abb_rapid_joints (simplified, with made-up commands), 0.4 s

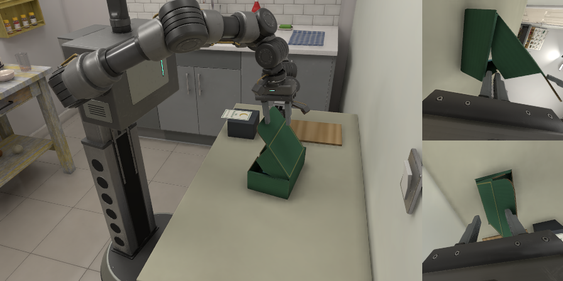R joints 119 -9 -116 72 -69 29 81, 582 23 228, 13 0 -99, -99 -1 -13, 54. L joints 81 51 -104 99 -19 27 -31, 539 151 96, 7 -88 -47, 0 -47 88, 6. Torso joints 750. Base. Camera 837 -858 734, -41 74 -53, 89 46 -5
T_ROB_R: MoveAbsJ [118.8,-8.6,-115.7,71.7,-68.6,28.7,80.7], v10, fine, tool0;
T_ROB_R: g_MoveTo 54.1;
T_ROB_L: MoveAbsJ [80.6,50.5,-103.8,99.4,-18.5,27.0,-30.7], v10, fine, tool0;
T_ROB_L: g_MoveTo 6.2;
Set_torso [750.5];
Set_base [0.0,0.0,0.0];

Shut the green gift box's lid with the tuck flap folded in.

T_ROB_R: MoveAbsJ [118.7,-8.8,-115.8,71.4,-68.6,28.8,80.5], v10, fine, tool0;
T_ROB_R: g_MoveTo 54.2;
T_ROB_L: MoveAbsJ [77.9,47.8,-103.6,97.8,-16.9,25.2,-31.3], v80, fine, tool0;
T_ROB_L: g_MoveTo 8.1;
Set_base [-0.1,0.0,0.0];
